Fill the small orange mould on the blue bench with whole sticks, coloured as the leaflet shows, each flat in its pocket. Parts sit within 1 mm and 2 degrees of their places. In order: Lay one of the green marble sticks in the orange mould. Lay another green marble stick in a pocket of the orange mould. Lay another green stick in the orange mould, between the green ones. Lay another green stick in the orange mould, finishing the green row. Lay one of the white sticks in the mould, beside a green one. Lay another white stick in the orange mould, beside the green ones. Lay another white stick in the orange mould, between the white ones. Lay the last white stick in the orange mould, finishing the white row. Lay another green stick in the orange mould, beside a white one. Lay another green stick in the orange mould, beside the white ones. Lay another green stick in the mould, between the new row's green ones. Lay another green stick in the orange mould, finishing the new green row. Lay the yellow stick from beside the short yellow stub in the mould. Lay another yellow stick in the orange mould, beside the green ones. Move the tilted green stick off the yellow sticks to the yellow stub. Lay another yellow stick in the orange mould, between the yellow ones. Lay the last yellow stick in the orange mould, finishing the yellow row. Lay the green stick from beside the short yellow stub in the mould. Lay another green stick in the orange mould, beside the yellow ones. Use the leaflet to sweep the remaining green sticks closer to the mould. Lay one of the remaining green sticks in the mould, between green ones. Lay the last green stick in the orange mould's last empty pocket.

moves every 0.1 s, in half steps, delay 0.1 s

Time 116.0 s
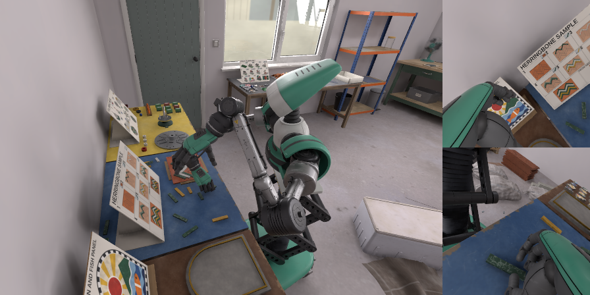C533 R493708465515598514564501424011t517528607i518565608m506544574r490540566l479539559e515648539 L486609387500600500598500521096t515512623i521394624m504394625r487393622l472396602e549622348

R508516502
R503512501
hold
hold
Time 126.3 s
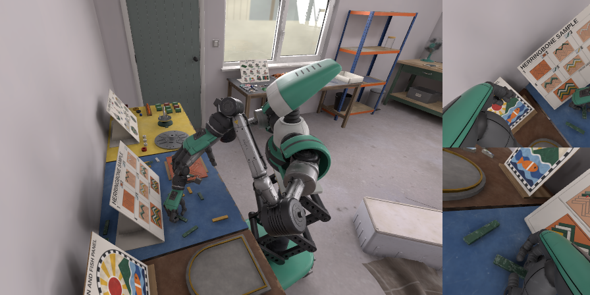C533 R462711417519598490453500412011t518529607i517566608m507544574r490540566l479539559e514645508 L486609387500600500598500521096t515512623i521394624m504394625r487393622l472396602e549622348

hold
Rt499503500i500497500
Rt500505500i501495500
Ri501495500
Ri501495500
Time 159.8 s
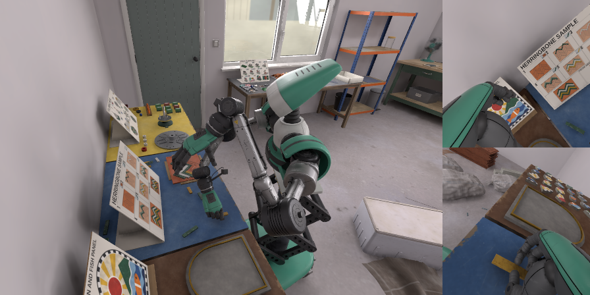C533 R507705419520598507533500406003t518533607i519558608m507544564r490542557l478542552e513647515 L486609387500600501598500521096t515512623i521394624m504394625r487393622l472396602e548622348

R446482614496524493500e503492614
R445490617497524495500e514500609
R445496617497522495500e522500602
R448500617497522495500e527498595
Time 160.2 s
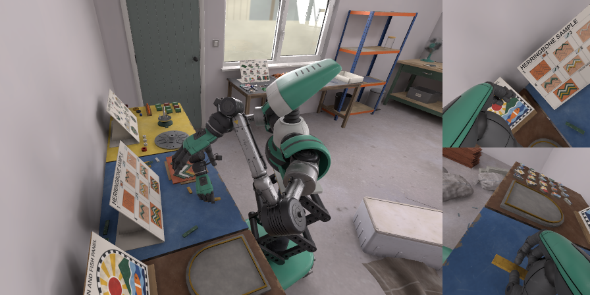C533 R497700439523597501518497402003t518533607i519558608m507545563r489542556l478542551e514646537 L486609387500600501598500521096t515512623i521394624m504394625r487393622l472396602e549622348

R445498617497524495500e532498587
R447498616497524495500e536498578
R447498616495524496500e537498571
R447496616495522496500e537496564
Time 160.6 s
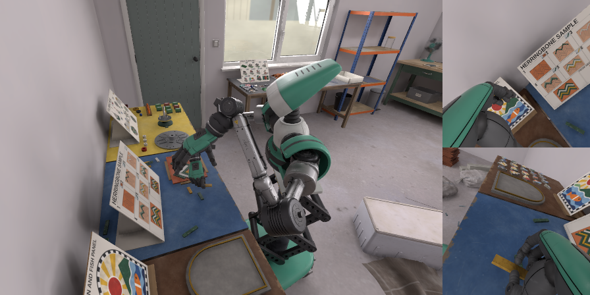C533 R486700463526596494501494400003t518533607i519558608m507545563r489542556l478542551e520646556 L486609387500600501598500521096t515512623i521394624m504394625r487393622l472396602e549622348

R445498617495522496500e535496556
R445498617495524496500e533494548
R447498616496524497500e531494540
R448498617496522497500e526496531
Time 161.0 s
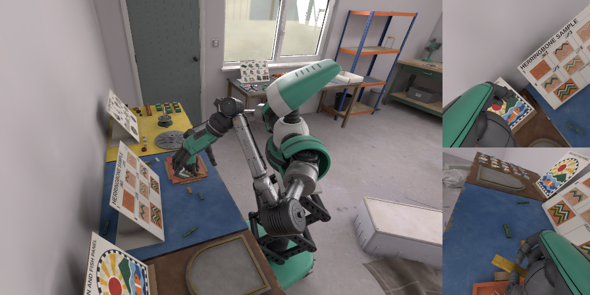C533 R473699490527595485482490402003t518533607i519558608m507545563r489542556l478542551e530644570 L486609387500600500598500521096t515512623i521394624m504394625r487393622l472396602e548623348

R447500616496522497500e522498524
R450504612496522497500e516500516
R455508597496520497500e509500509
R466518576496516497500
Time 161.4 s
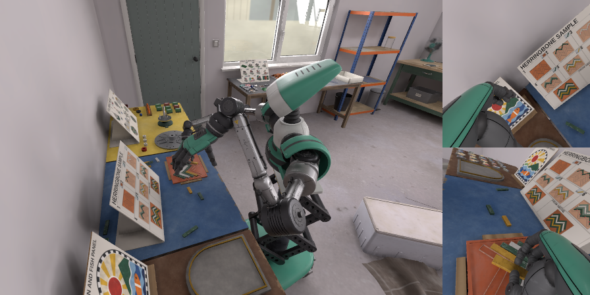C533 R462700513525594478466487407003t518533607i519558608m507545563r489542556l478542551e533644574 L486609387500600500598500521096t515512623i521394624m504394625r487393622l472396602e548622348

R480526543
R492528518500504500500
R497518504
hold
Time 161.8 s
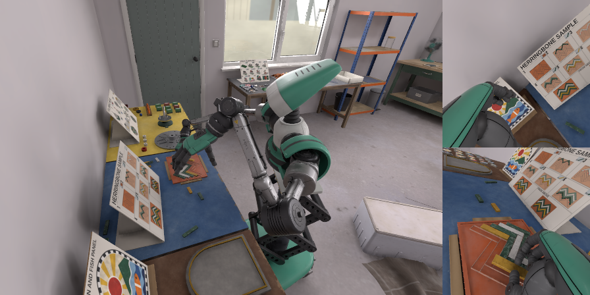C533 R459704521525594475461486409003t518533607i519558608m507545563r489542556l478542551e533646573 L486609387500600500598500521096t515512623i521394624m504394625r487393622l472396602e548623348

hold
hold
R500504496500502500500t499505498i501494496r500501500
R498510492500504500500
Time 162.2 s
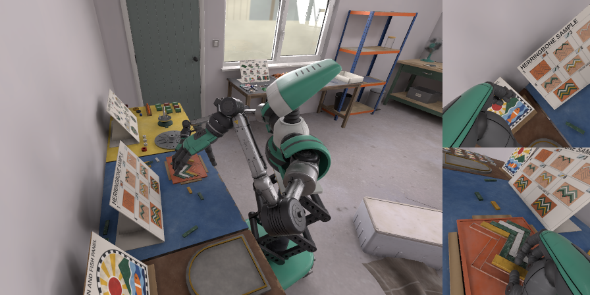C533 R459705521524594475460486409003t518533607i519558608m507545563r490542556l478542551e533646572 L486609387500600500598500521096t515512623i521394624m504394625r487393622l472396602e548623348

R497512490
R496510493
R497508495
R498508496
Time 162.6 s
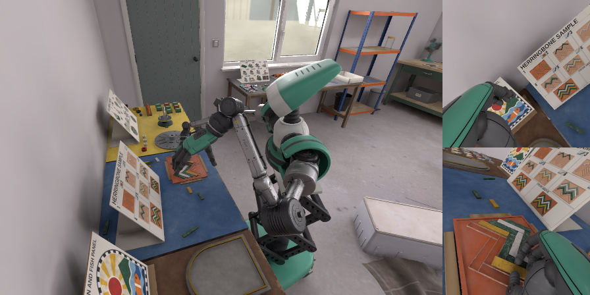C533 R458708519524594475459486410004t517532607i519558607m507545563r490543556l478542551e532647572 L486609387500600500598500521096t515512623i521394624m504394625r487393622l472396602e548623348

R499506498499500503500
R499504503500500504500
R498504505502500504500
R497504506502502504500t501506496i500495499
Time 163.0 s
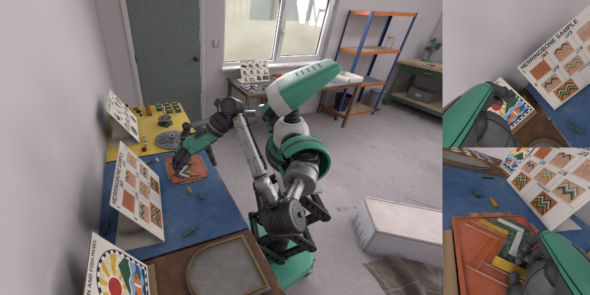C533 R457709519522594475459486410004t517532608i519557607m507545563r490543556l478542551e532648571 L486609387500600500598500521096t515512623i521394624m504394625r487393622l472396602e548623348

hold
R499500503501500502500
hold
hold
